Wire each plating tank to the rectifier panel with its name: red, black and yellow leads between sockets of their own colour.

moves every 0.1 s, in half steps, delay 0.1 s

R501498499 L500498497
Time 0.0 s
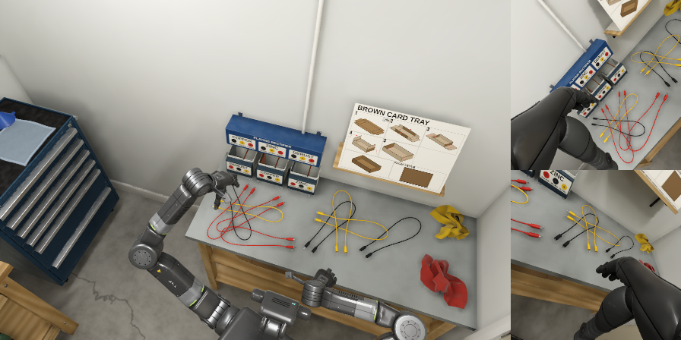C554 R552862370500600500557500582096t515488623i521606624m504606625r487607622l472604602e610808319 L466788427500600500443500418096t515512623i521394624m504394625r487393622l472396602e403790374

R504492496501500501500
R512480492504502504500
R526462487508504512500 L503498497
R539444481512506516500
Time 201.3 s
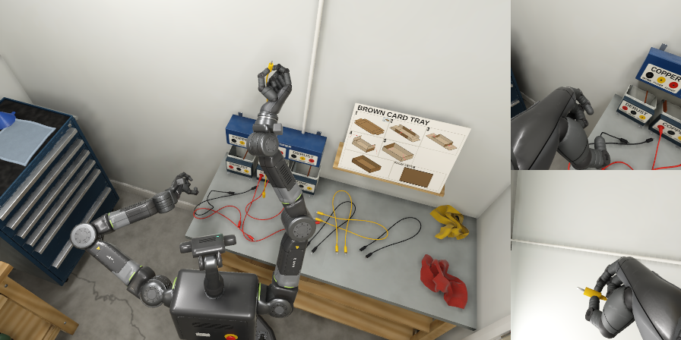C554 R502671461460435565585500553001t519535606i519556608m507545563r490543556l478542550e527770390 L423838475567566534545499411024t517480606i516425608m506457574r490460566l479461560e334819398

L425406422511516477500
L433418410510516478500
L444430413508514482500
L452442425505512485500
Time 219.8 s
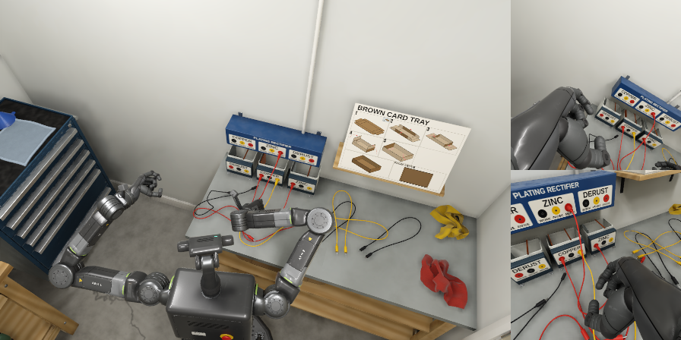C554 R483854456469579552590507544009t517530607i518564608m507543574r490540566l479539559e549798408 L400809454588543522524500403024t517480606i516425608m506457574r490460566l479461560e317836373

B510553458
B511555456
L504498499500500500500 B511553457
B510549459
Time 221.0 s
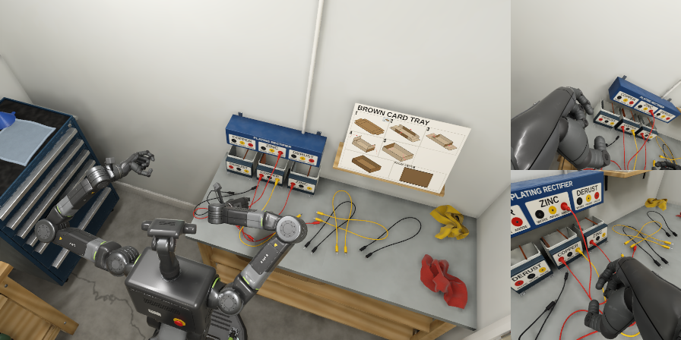C554 R470854461481580558597507523009t517530607i518564608m507543574r490540566l479539559e524798398 L388809476590543503503500400024t517480606i516425608m506457574r490460566l479461560e290836418

hold
hold
hold
hold
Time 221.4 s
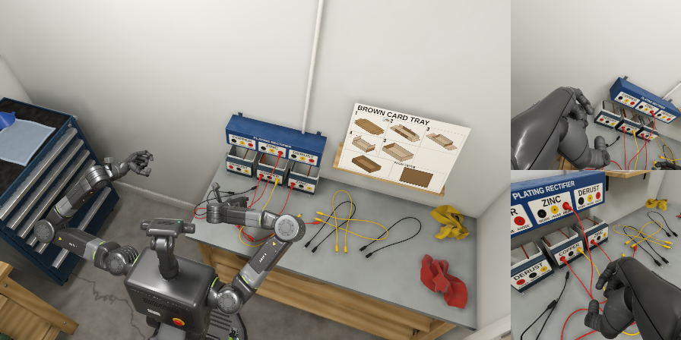C554 R469854462481580557597506523009t517530607i518564608m507543574r490540566l479539559e523798399 L387810477591542503503500400024t517480606i516425608m506457574r490460566l479461560e290836417

hold
hold
Rt504502501i500503501m499500501
Rt524514502i498520508m499500514r500499504l500500502
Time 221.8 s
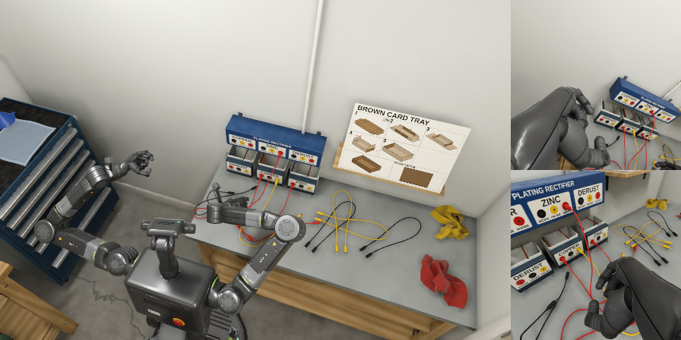C554 R469855462481580557597506523009t517530607i518564608m507543574r490540566l479539559e523798399 L387810477590543503503500400024t517480606i516425608m506457574r490460566l479461560e290836417

Rt542531495i498549507m497529546r498509534l500500514
Rt544547482i506568492m497582545r494550554l493523541
Rt524555470i509554485m499602516r492595534l483565537
Rt499548468m501579487r492596498l481578514
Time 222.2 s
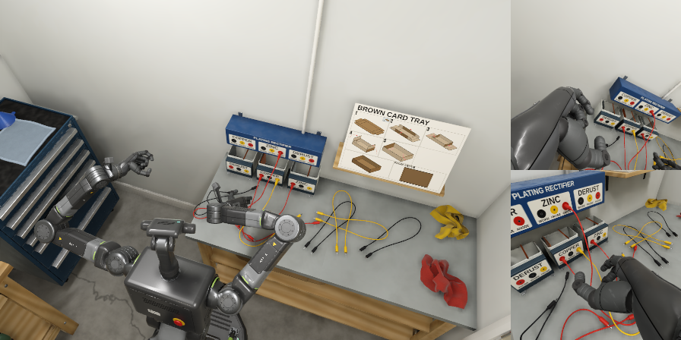C554 R469855462481580557597506523028t564565600i519623612m503593627r486563614l477546589e523798399 L387810477590543503503500400024t517480606i516425608m506457574r490460566l479461560e290836417

Rt488530480i506509492r498560477l484559489
Rt489512492i502499500m500507494l495520490
Rt496495505i495478517m499480512r502496503l498505496
Rt495478512i491445527m499433515r503451521l502480511
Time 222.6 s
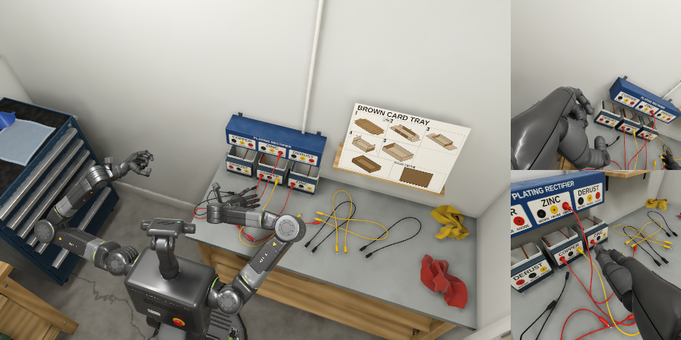C554 R469854462481580557597506523025t557603574i526638602m504647609r482643599l458616592e523798399 L387810477590543503503500400024t517480606i516425608m506457574r490460566l479461560e290836417

Rt486464513i492421521m501404483r506408502l511445508
Rt473456504i497431507m503421457r507410463l518426479
Rt471462498i501457497m502462456r506446451l516444459
Rt480475494i501484496l510477461
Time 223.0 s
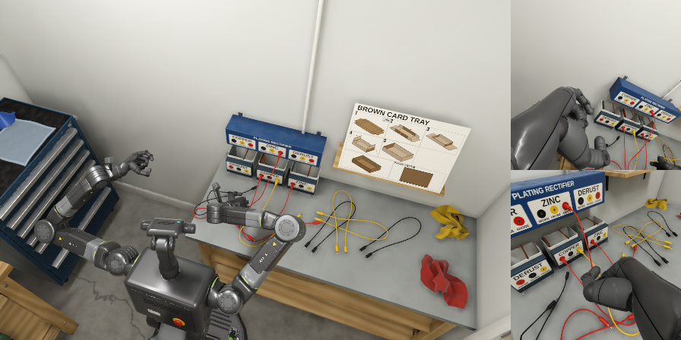C554 R469855462481580557597506523000t538563587i516558627m505547590r489545590l471547589e523798399 L387810477590543503503500400024t517480606i516425608m506457574r490460566l479461560e290836417

Rt489488495i500495499m500498493
Rt495496497m500500495r500500494l501501494
R503504506499502499500t497498498r500500495
R505512517496504498500i500499500
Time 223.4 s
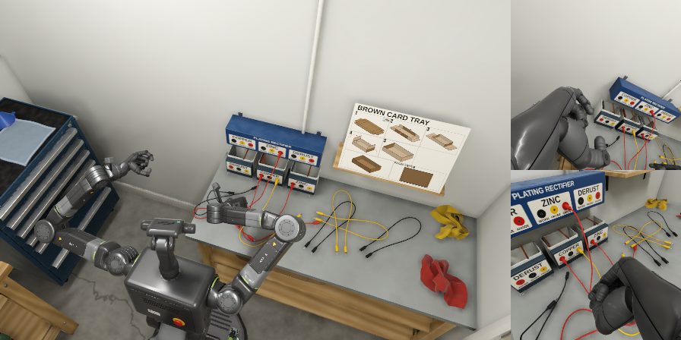C554 R469855462481580557597506523000t522545582i517548625m506544576r490540569l478539560e523798399 L387810477590543503503500400024t517480606i516425608m506457574r490460566l479461560e290836417

R505526539492506497500
R508540560486510496500
R510554580481514493500
R510564595478516493500
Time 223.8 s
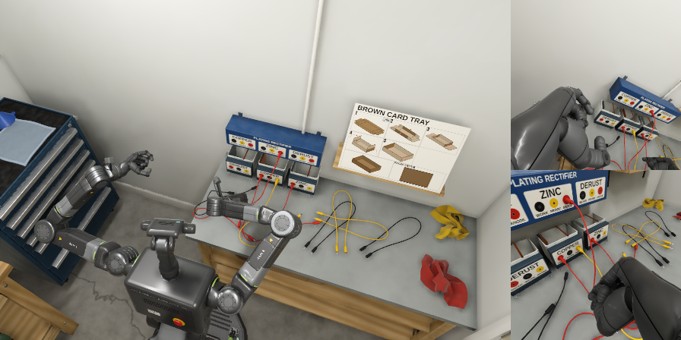C554 R470861470486584552598506518000t521544581i517548625m506544575r490540566l478539560e520801404 L387810477590543503503500400024t517480606i516425608m506457574r490460566l479461560e290836417

R511568603476516492500
R513570604475518493500
R513570604476518494500
R511568603478518496500
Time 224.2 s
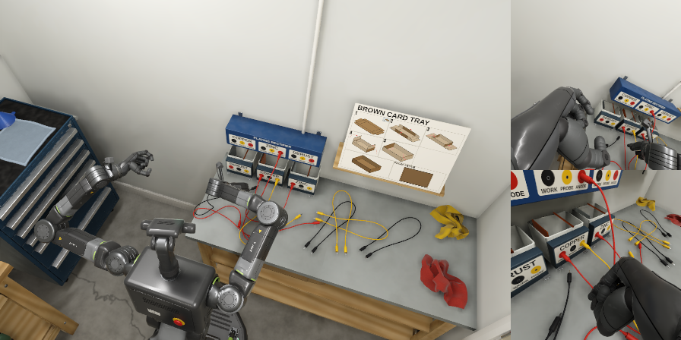C554 R473875490496592538600503505000t521544581i517548625m506544575r490540566l478539560e508810418 L387810477590543503503500400024t517480606i516425608m506457574r490460566l479461560e290836417

R511566590480516496500
R509562570483514496500
R506558546490510498500e445578531
R503548521496504498500e475568517
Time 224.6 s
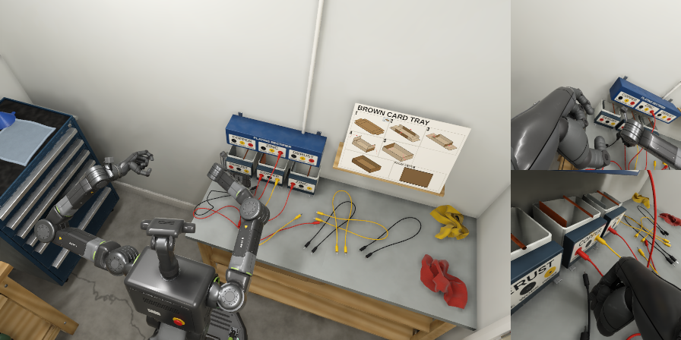C554 R475888506501597525600500495000t521544581i517548625m506544575r490540566l478539560e492823429 L387810477590543503503500400024t517480606i516425608m506457574r490460566l479461560e290836417

R503540506e495554507
R501532499e503544503
R500530494e504536502
R496526487
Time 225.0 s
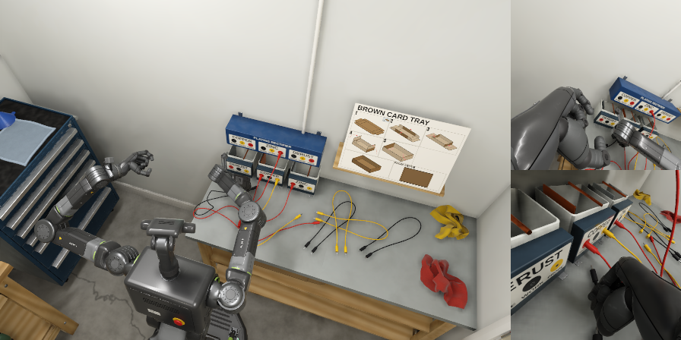C554 R475896508502597524600500494000t521544581i517548625m506544575r490540566l478539560e489835431 L387810477590543503503500400024t517480606i516425608m506457574r490460566l479461560e290836418

R494516478
R489506467
R484500458e516482494
R483496454e517484495
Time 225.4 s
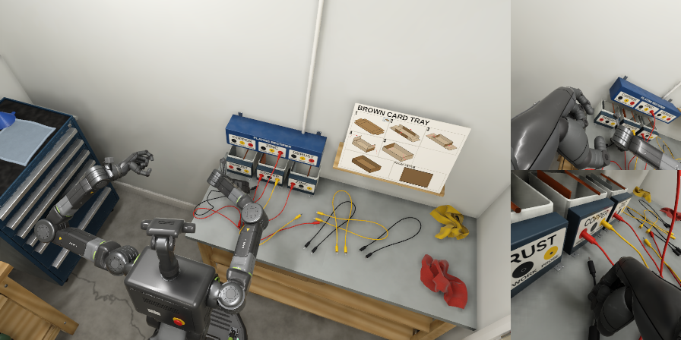C554 R473899504502597524600500494000t521544581i517548625m506544575r490540566l478539560e491837431 L387810477590543503503500400024t517480606i516425608m506457574r490460566l479461560e290836417

R483496454e514486495
R483500457e514496495
R483498457
R483498457
